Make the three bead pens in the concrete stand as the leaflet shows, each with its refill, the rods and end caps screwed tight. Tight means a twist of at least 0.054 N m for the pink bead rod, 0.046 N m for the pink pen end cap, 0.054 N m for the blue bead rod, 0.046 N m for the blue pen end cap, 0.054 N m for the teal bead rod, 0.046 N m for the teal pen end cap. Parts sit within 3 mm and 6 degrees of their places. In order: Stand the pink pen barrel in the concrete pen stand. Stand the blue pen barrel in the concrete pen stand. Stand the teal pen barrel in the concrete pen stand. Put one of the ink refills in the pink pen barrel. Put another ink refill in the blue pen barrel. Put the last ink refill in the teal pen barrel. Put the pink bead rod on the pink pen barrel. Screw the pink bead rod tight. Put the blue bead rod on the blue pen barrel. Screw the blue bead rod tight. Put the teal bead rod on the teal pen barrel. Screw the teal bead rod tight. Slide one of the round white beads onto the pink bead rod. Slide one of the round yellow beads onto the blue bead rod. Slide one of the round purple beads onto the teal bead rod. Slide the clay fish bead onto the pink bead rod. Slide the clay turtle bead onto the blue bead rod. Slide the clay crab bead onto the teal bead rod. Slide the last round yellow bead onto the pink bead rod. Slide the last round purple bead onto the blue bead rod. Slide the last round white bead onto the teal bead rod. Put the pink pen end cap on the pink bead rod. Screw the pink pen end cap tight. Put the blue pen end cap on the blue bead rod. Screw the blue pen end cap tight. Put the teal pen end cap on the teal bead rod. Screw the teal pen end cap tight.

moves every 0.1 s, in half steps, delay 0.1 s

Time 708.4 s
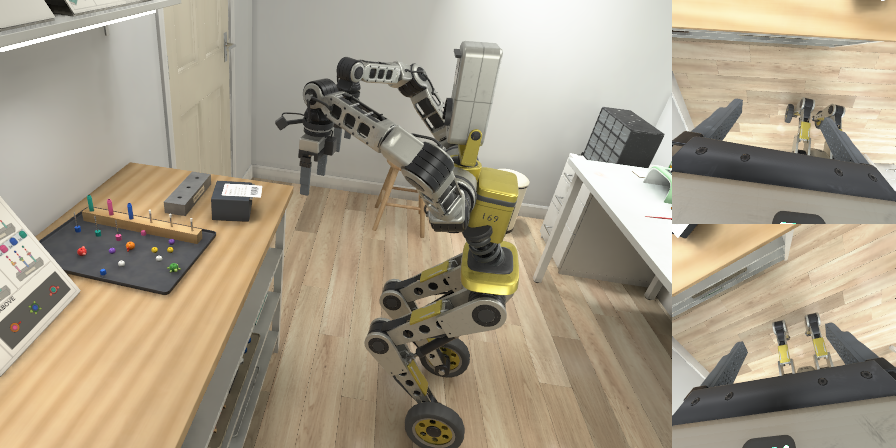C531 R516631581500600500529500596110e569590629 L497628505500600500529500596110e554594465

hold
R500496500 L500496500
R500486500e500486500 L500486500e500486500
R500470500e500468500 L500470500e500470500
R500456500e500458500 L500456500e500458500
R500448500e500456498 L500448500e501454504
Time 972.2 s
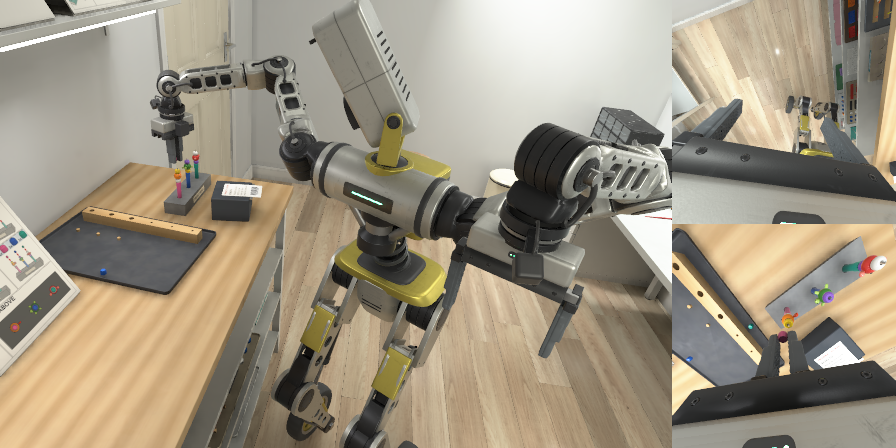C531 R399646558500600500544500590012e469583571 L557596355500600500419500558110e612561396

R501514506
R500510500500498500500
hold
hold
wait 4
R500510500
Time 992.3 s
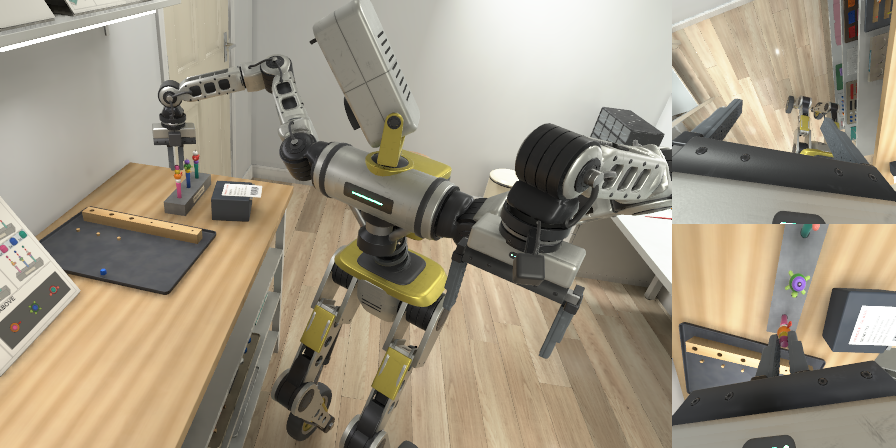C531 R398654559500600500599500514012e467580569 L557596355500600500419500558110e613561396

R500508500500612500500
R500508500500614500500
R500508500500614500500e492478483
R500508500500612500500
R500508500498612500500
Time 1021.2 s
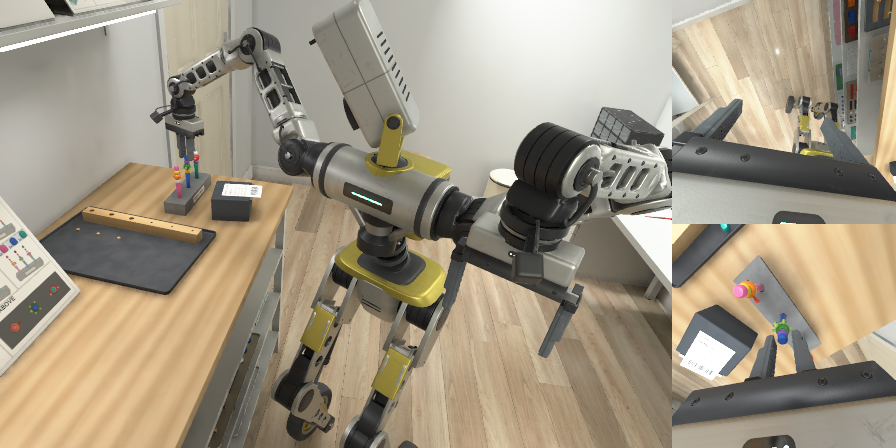C531 R400653577500600500405500533022e458563553 L557596355500600500419500558110e612562396

R500500500502390500500
R500502500502390500500
R500500500500390500500
R500500500500390500500
R500500500500388500500e520530532
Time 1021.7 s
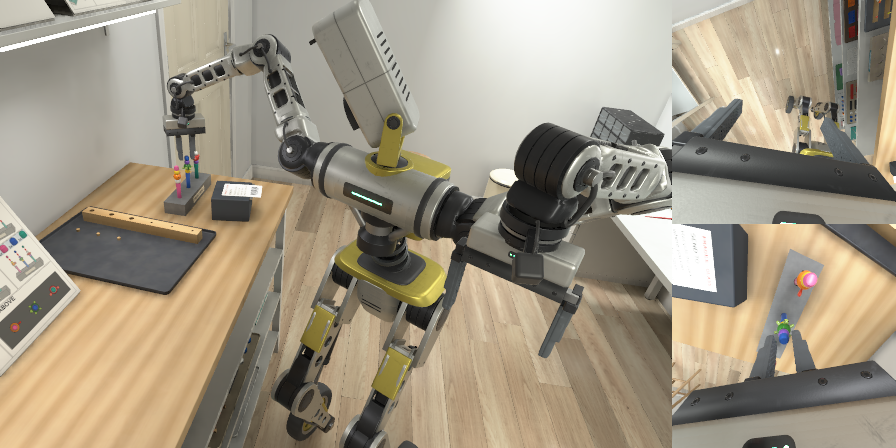C531 R400653577500600500429500429022e464569561 L557596355500600500419500558110e612561396

R500502500500388500500
R500502500500390500500
R500500500500390500500
R500500500500390500500
R500500500500390500500
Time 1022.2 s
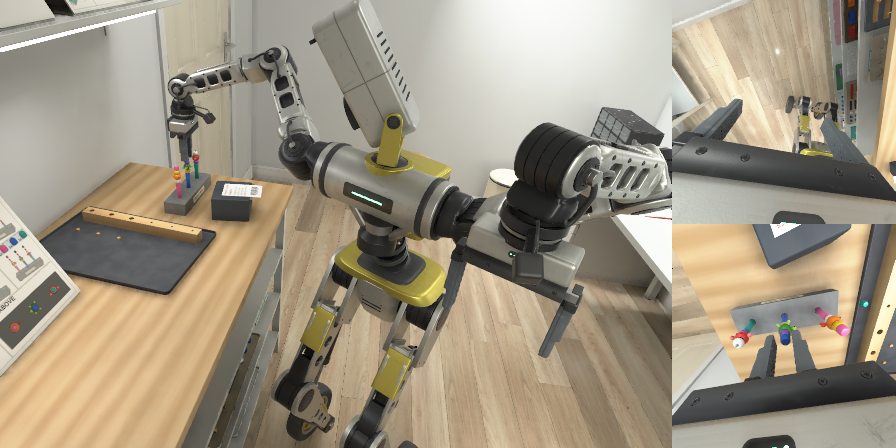C531 R400653577500600500513500401022e468576568 L557596355500600500419500558110e612561396

R500500500500388500500
R500500500500388500500
R500500500502390500500
R500500500502390500500e506528515
R500500500500388498500
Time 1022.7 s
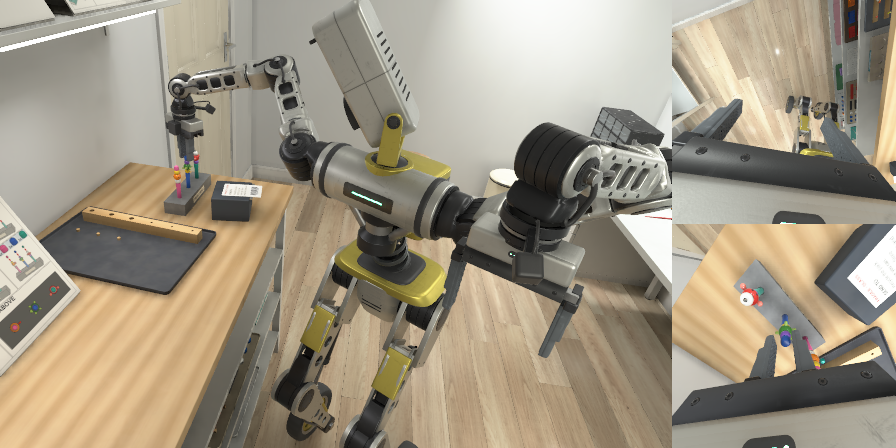C531 R400653577500600500591501460022e470583572 L557596355500600500419500558110e613561396

R500500500500388498500
R500500500500388500500
R500500498500390500500
R500500500500390500500
R500502500500388500500e502524508
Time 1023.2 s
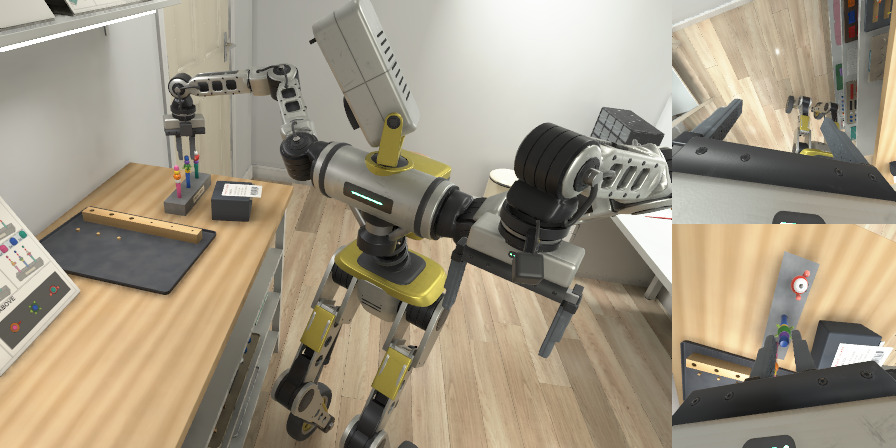C531 R400653577500600500582500557022e471588574 L557596355500600500419500558110e613561396

R500500500500388500500
R500500500500396500500
R500500500500434500500
hold
hold
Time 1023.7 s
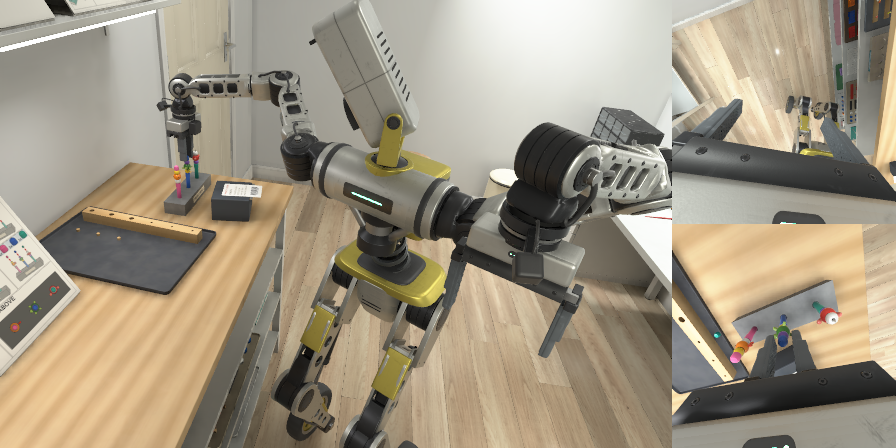C531 R400653577500600500526500597022e472592575 L557596355500600500419500558110e612561396

hold
R500500500500500500487
hold
hold
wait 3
R500502500500510500500
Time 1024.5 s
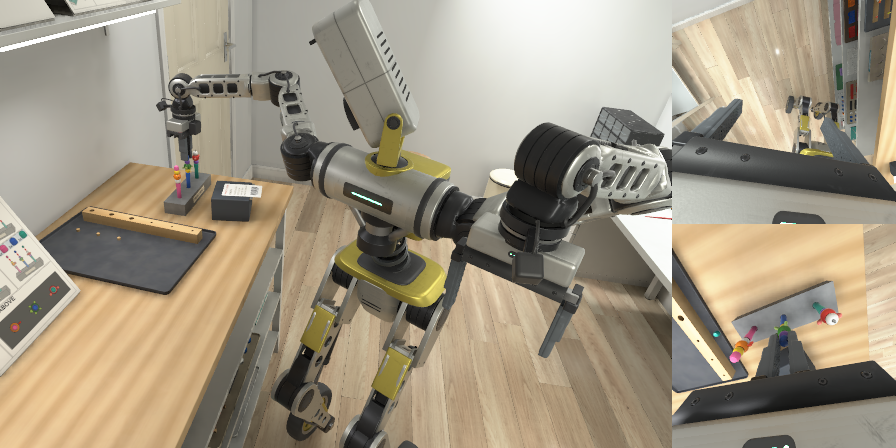C531 R400653577500600500526500597012e472592575 L557596355500600500419500558110e612562396

R500506500500524500497
R500508500500550500506
R500508500500582498500e498496498
R500508502500604498500
R500508500500612500500
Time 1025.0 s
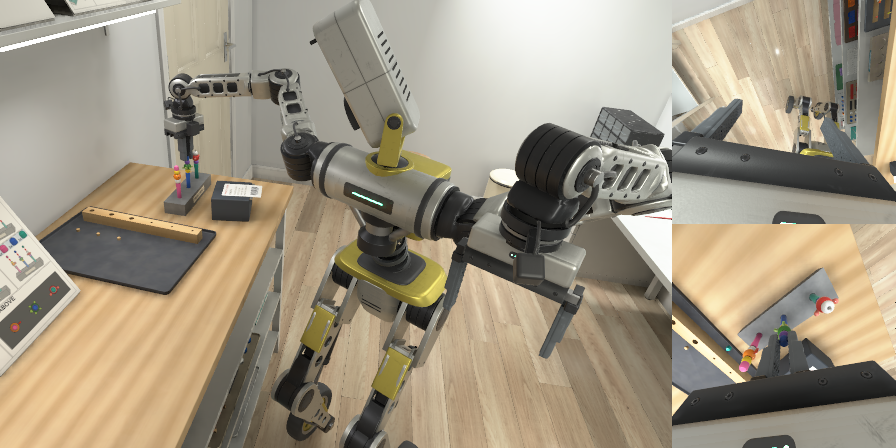C531 R400653577500600500573500568012e471590575 L557596355500600500419500558110e613561396

R500508500500612500500
R500508500500612500500
R500508502500612500500
R500508500500612500500e494482491
R500508500500612500500e494484491
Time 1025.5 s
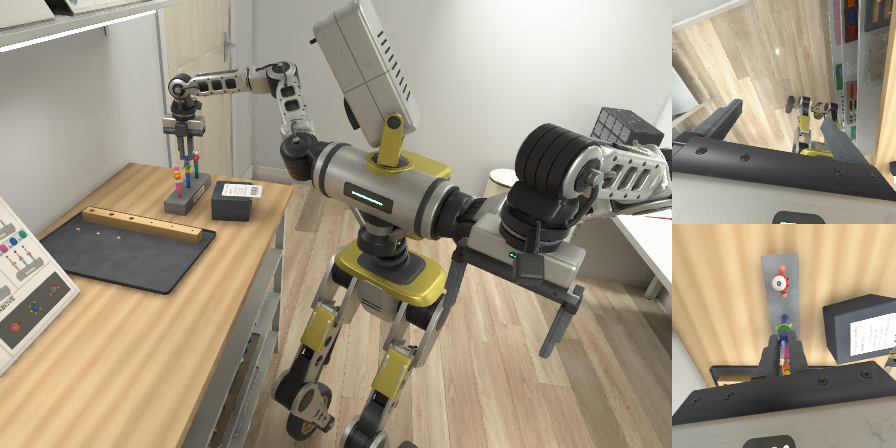C531 R400653577500600500596501473012e471584572 L557596355500600500419500558110e613561396

R500508500500612500500
R500508500500612500500
R500508500500612500500
R500508500500612500500
R500508500498614500500
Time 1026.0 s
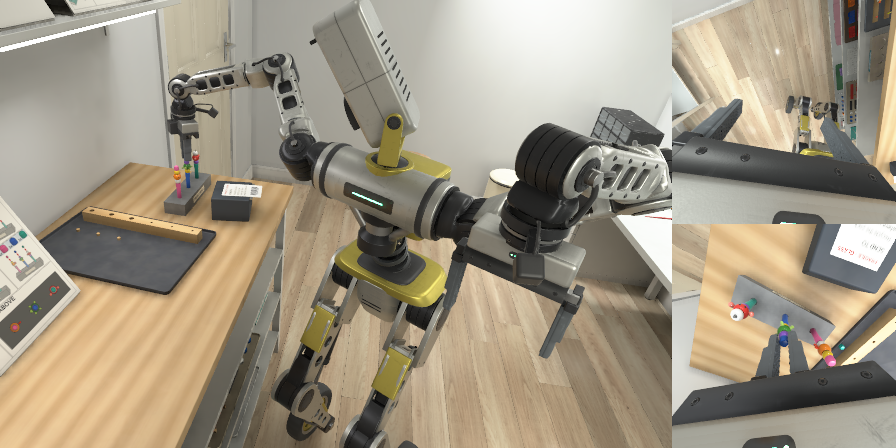C531 R400653577500600501528501404012e468578569 L557596355500600500419500558110e612561396

R500506500498614500500e488480484
R500506500500612500500
R500506500500612500500
R500506500500612500500
R500506500500612498500
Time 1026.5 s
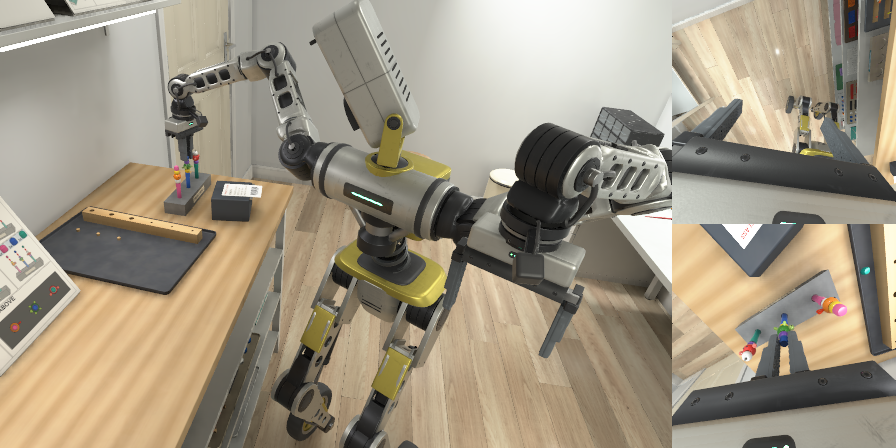C531 R400653577499600500440500420012e465571563 L557596355500600500419500558110e612562396

R500506500500612498500e480478476
R500506500500612500500
R500506500500612500500
R500506500500612500500
R500506500500612500500
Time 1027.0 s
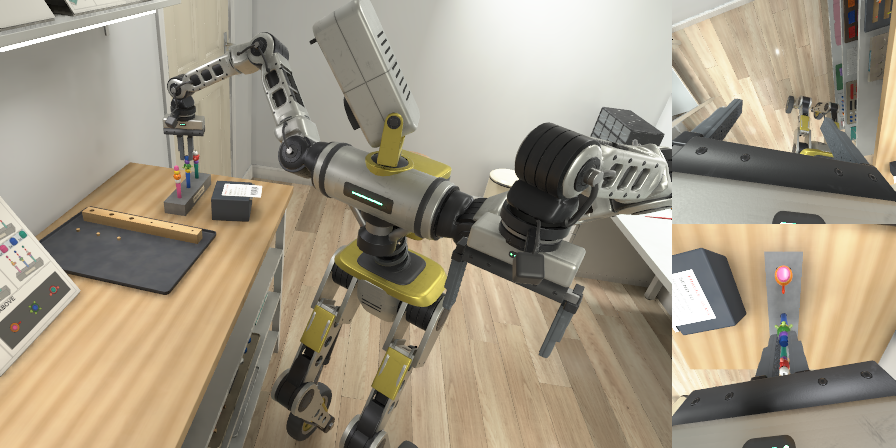C531 R400653577500600500400500509012e460565555 L557596355500600500419500558110e613561396

R500506500500612500500
R500506500500612500500e474488469
R500506500500614500500
R500506500500614500500
R500506500500588500500
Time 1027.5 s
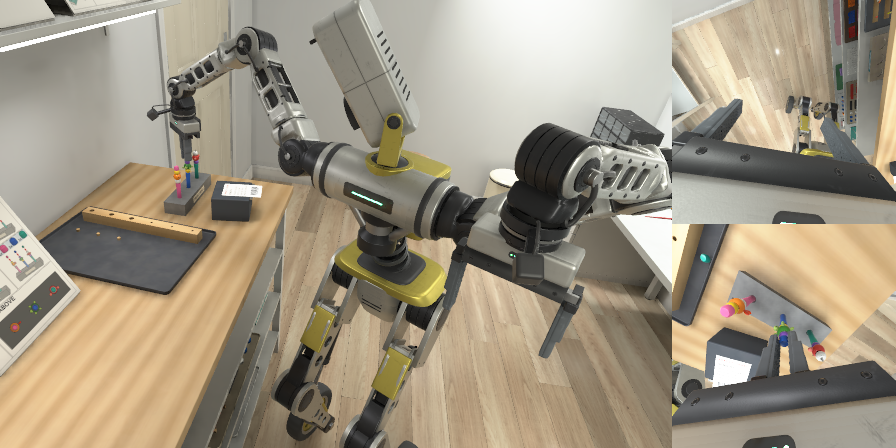C531 R400653577500600500456500590012e453561546 L557596355500600500419500558110e613561396

R500506500500544500500
hold
hold
hold
R500502500500484500510
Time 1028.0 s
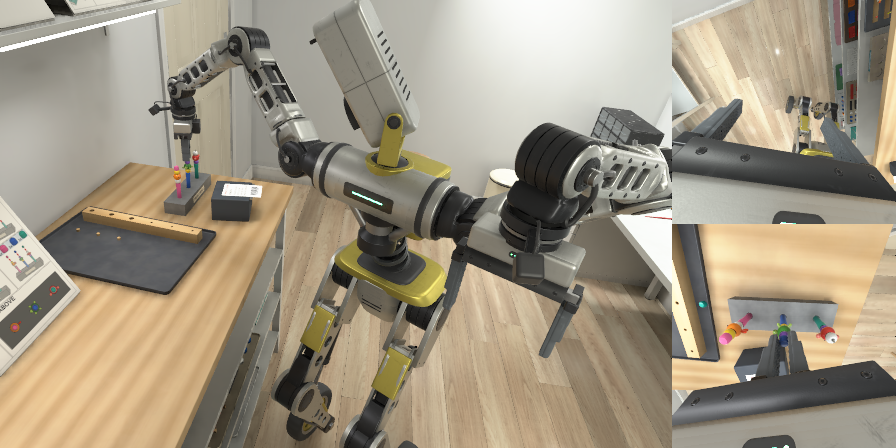C531 R400653577500600500484500599012e451560544 L557596355500600500419500558110e613561396

R500498500500464500500
R500498500500432500500
R500498500500408500500e526510535
R500500500500396500500
R500500500500394500500
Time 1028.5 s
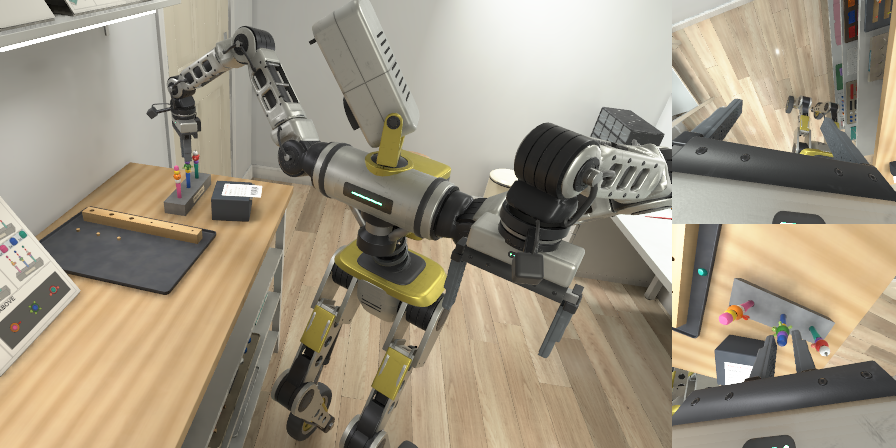C531 R400653577500600500435500576022e457562550 L557596355500600500419500558110e612561396

R500500500500394500500
R500500500500394500500
R500502500500394500500
R500502500500392500500e522526534
R500500500500392500500
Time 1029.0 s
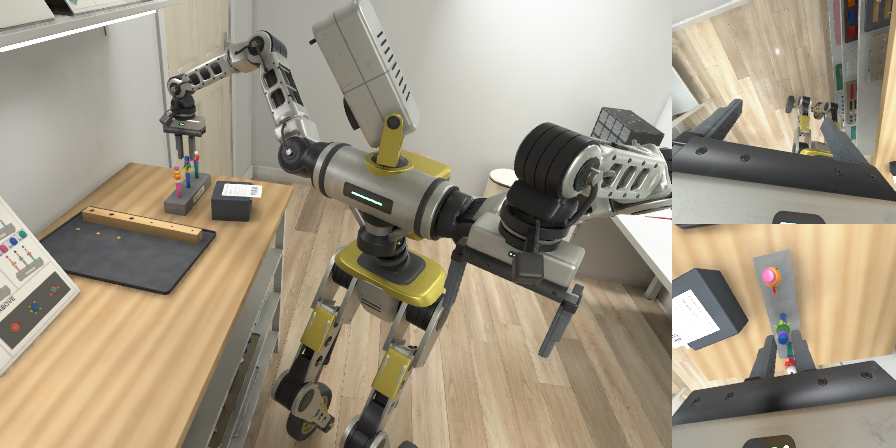C531 R400653577500600500402500478022e463567559 L557596355500600500419500558110e612561396

R500500500502394500500
R500500500502394500500
R500500500500394500500
R500500500500394500500
R500500500500394500500
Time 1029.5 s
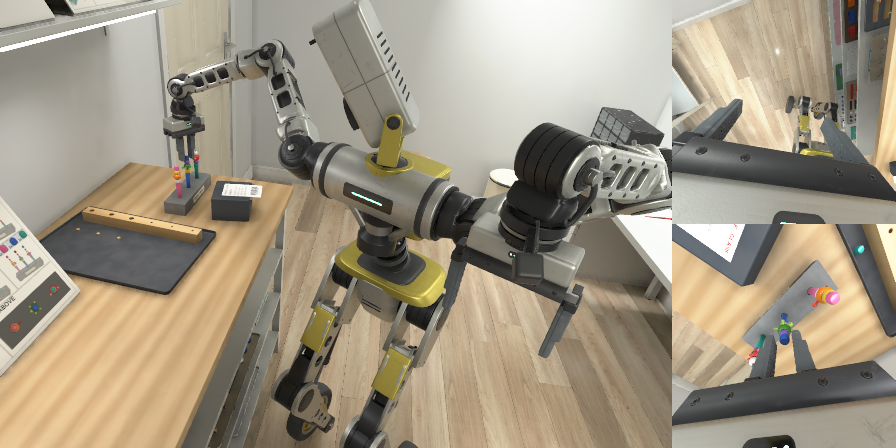C531 R400653577500600500455500411022e467573565 L557596355500600500419500558110e612562396

R500502500500394498500e512532524
R500500500500394498500
R500500500500394500500
R500500500500394500500
R500500500500392500500
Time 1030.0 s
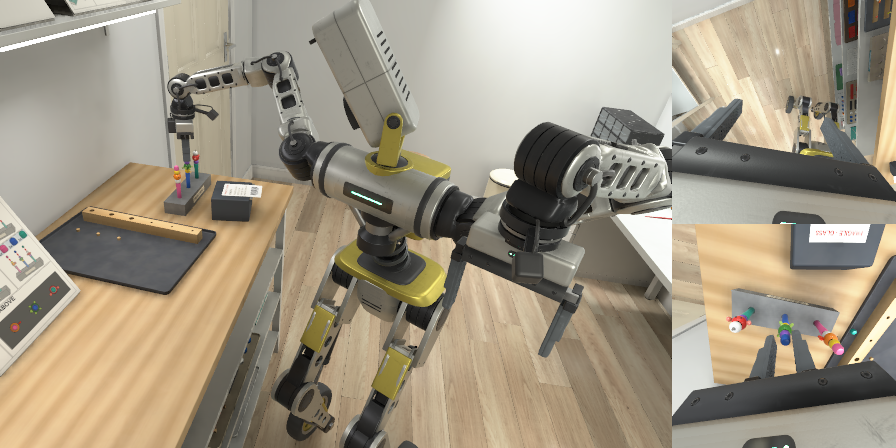C531 R400653577500600500549500413022e470580570 L557596355500600500419500558110e612561396

R500500500500392500500
R500500500500394500500
R500500500500394500500
R500502500500394500500e503526512
R500502500500392498500
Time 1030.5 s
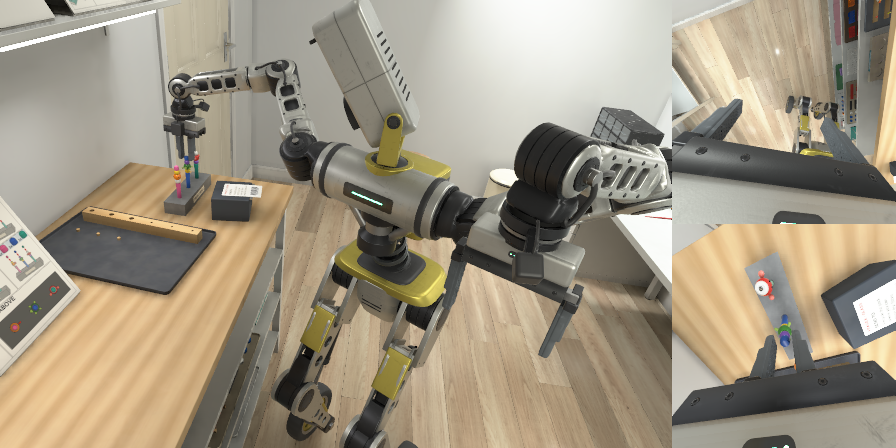C531 R400653577500600500600500502022e471586573 L557596355500600500419500558110e613561396

R500500500500392498500
R500500500500400500500
R500500500500438500500
R500500500500476500500
hold
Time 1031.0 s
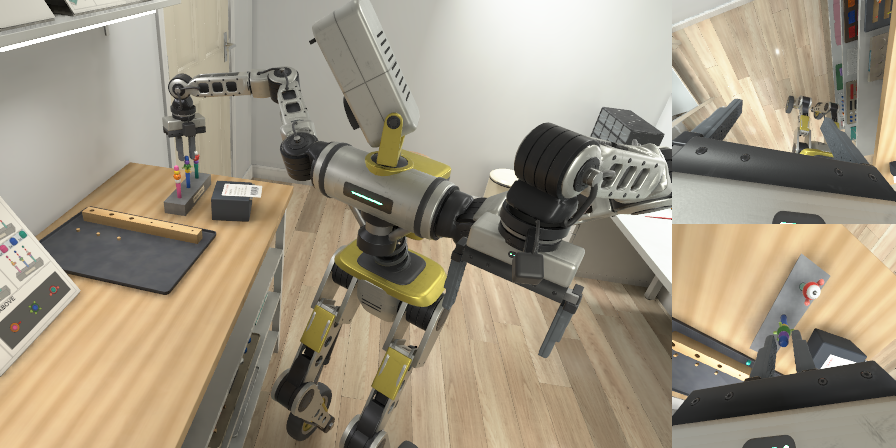C531 R400653577500600500577500564022e471590575 L557596355500600500419500558110e613561396

hold
R500500500500502500486
hold
hold
hold
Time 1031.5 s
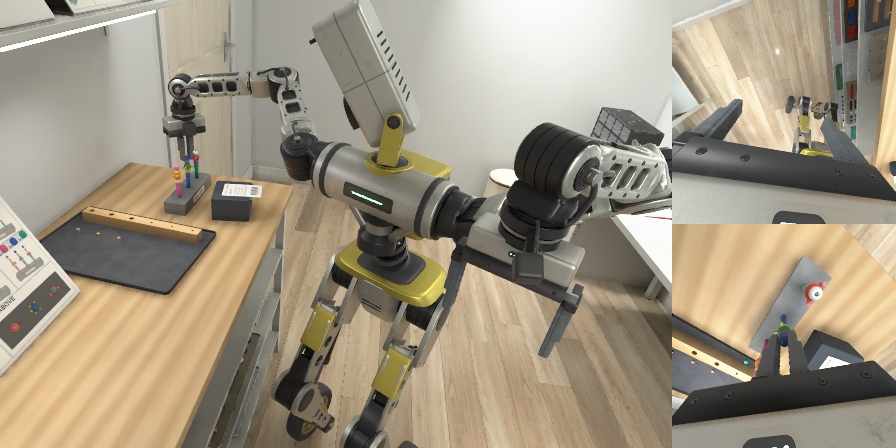C531 R400653577500600500577500564012e471590575 L557596355500600500419500558110e613561396

R500500500500502500500
R500504500500516500496
R500508500500536500500
R500508500500568500500e500496498
R500508500500596500500e499492496
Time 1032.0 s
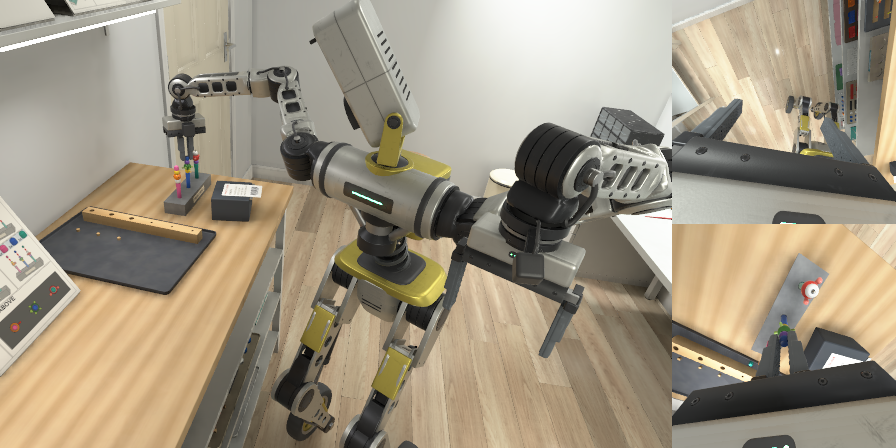C531 R400653577500600500587500549012e471589574 L557596355500600500419500558110e613561396

R500508500500610500500
R500508500500614500500
R500508500500614500500
R500508500500614500500
R500508500500614500500e494482491
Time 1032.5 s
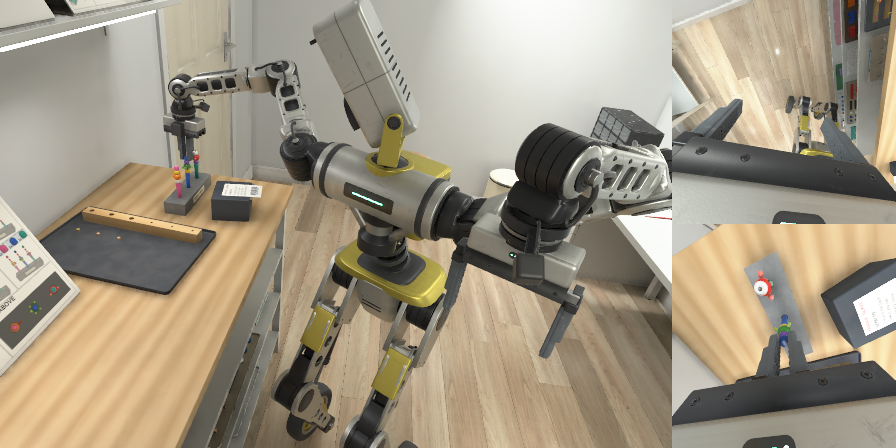C531 R400653577500600500583500444012e470583571 L557596355500600500419500558110e612562396

R500508500500614500500
R500508500500614500500
R500508500500614500500
R498508500500614500500
R498508500500614500500
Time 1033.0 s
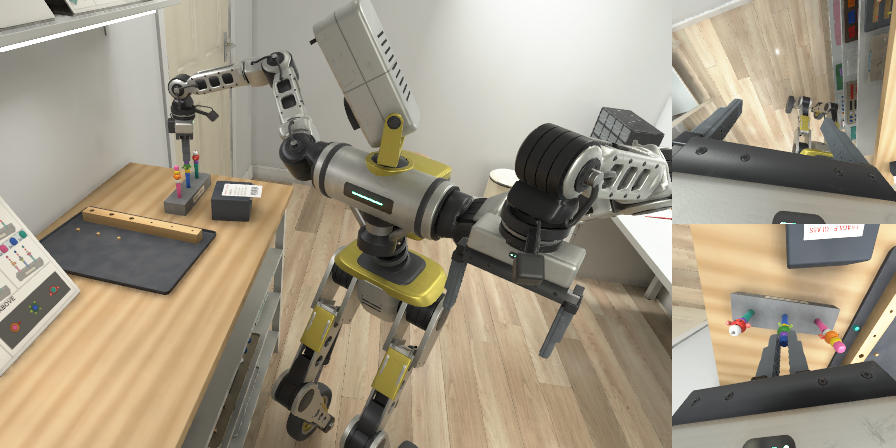C531 R400653577500600500504500400012e468576568 L557596355500600500419500558110e613561396

R500508500500614500500
R500508500500614500500e487478480
R500508500500614500500
R500506500500614500500
R500506500500614500500
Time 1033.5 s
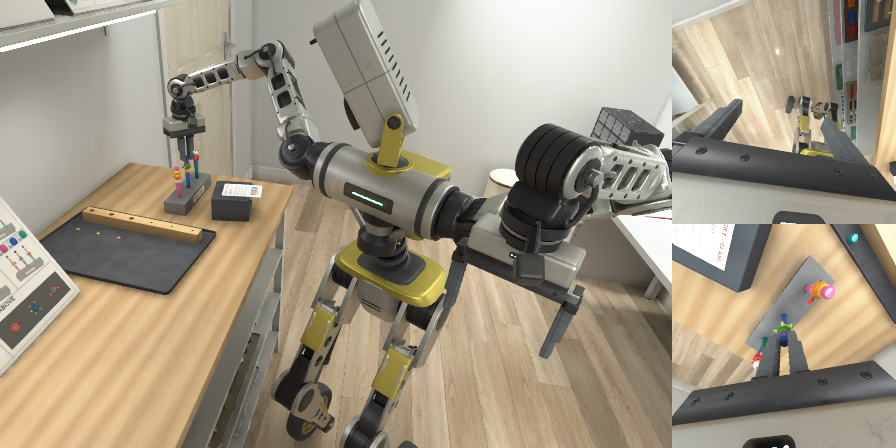C531 R400653577500600500416500445012e464569561 L557596355500600500419500558110e613561396

R500506502498608500500
R501506514489582498500
R501506524483558498500
R501506520487570497500e493512506
R501506512497596495500e485494487
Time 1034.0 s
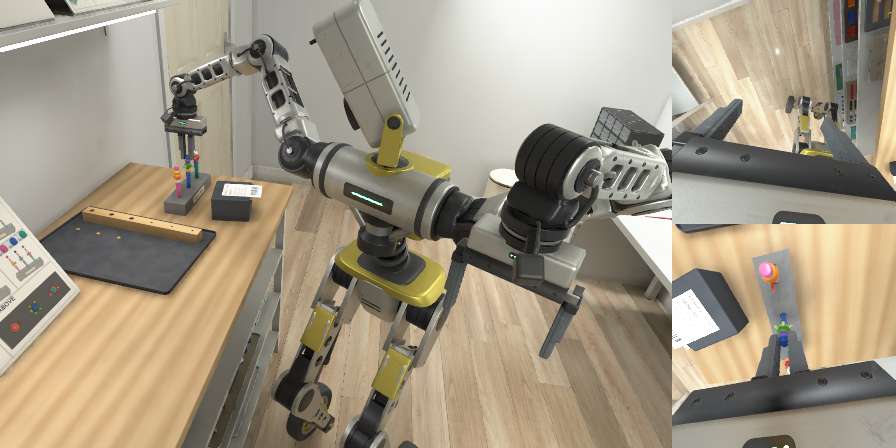C531 R400654579499600491402501519012e461569559 L557596355500600500419500558110e613561396

R502506510502612491500e477482472
R502506510502616489500e472482467
R502506510502616489500e470484466
R501504506502608491500e472486465
R499502494511570495500
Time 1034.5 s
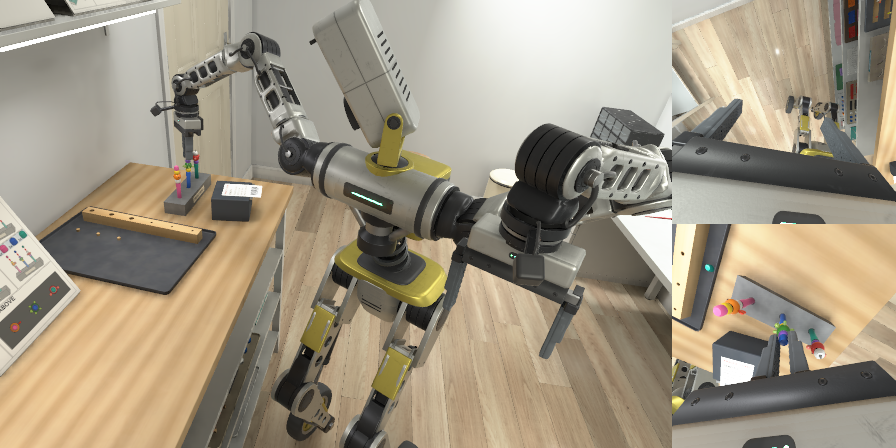C531 R400654579499600491464508593012e455564551 L557596354500600500419500558110e613561396

R496500484518528498500
R497500486514506499500
hold
hold
R500500500500500500500
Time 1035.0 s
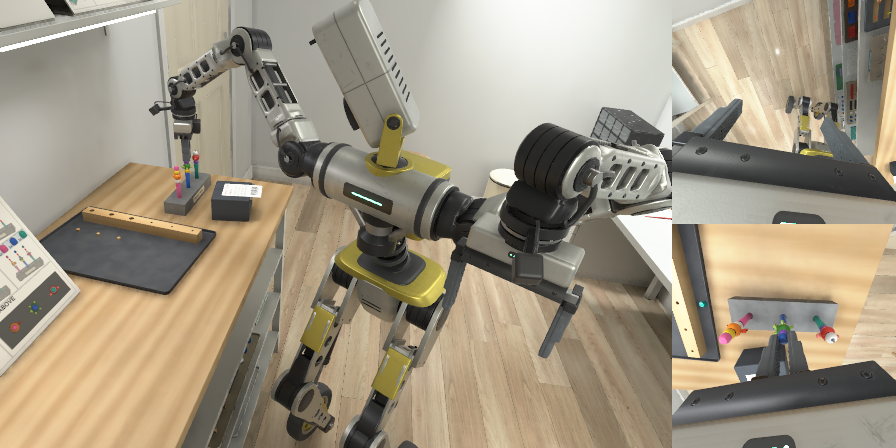C531 R400653577500600500484500599012e452561545 L557596355500600500419500558110e612562396

hold
hold
hold
R500502498500484500511
R499502496500462500500
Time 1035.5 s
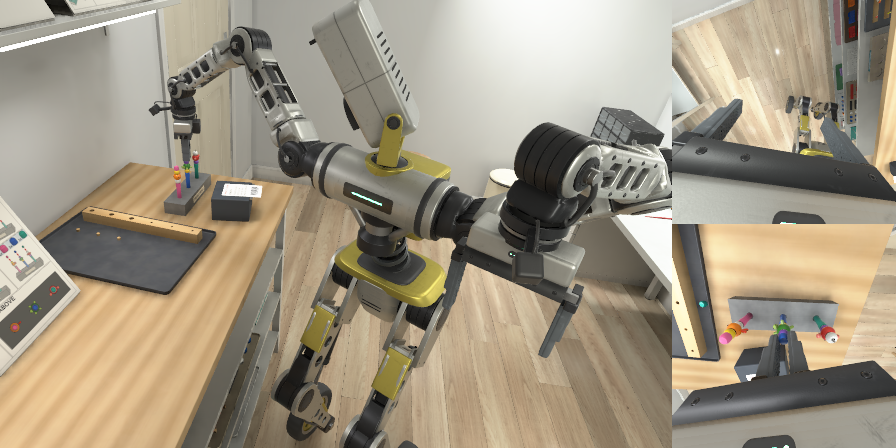C531 R400653577500600500483500599012e453561545 L557596355500600500419500558110e612561396

R500502498500432500500
R500500500500408500500
R500500500500396500500
R500500500500394500500e527516539
R500500500500392500500
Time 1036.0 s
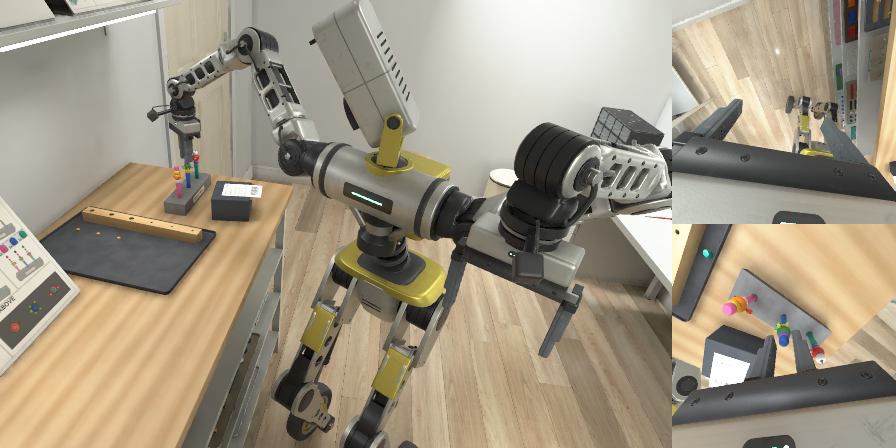C531 R400654577500600500415500553023e458563553 L557596355500600500419500558110e612561396

R500500500500392500500
R500502498500392500500
R500502500500394500500
R500500500500394500500
R500500500500392500500e521528530
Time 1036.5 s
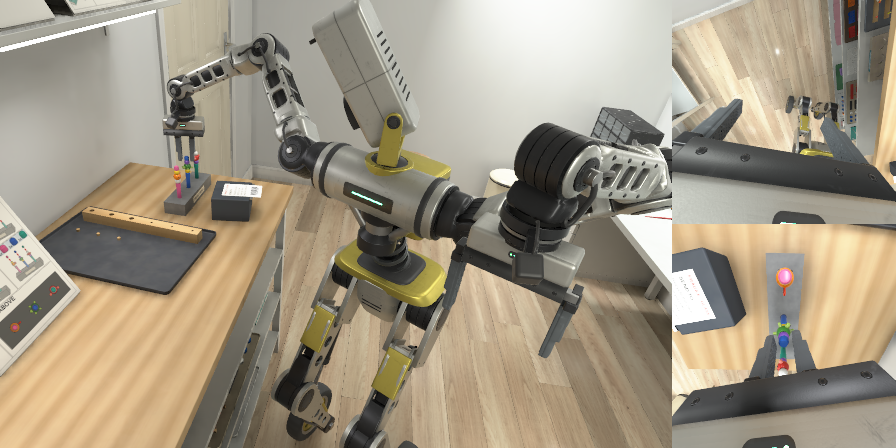C531 R400654577500600500405500468023e464569561 L557596355500600500419500558110e613561396

R500500500500392500500
R500500500500394500500
R500500500500394500500
R500500500500392500500
R500500500500392500500
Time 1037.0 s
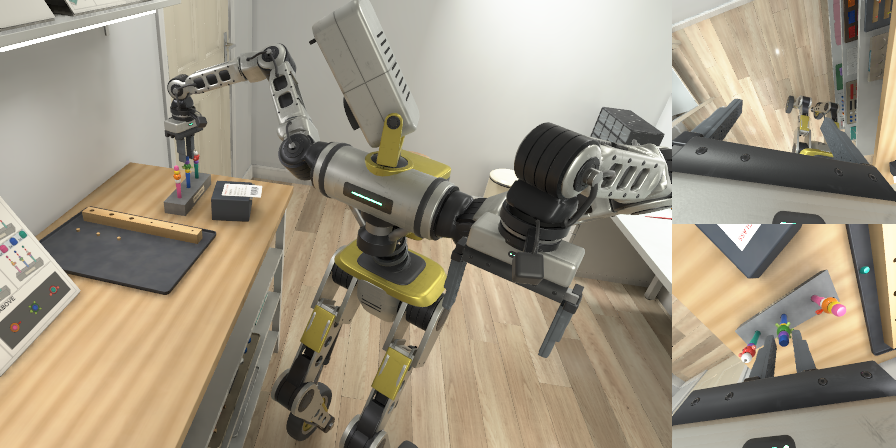C531 R400654577500600500485500401023e468576567 L557596355500600500419500558110e612561396

R500500500500392500500
R500500500500392500500
R500500500500394500500e508530517
R500500500500394500500
R500502500500392500500
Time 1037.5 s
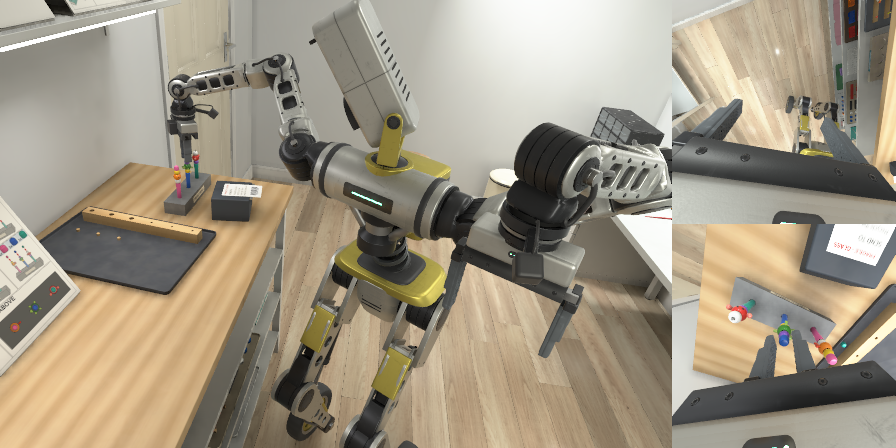C531 R400654577500600500574500433023e470583571 L557596355500600500419500558110e612562396

R500500498500392500500
R500500498500400500500
R500500500500436500500
hold
hold
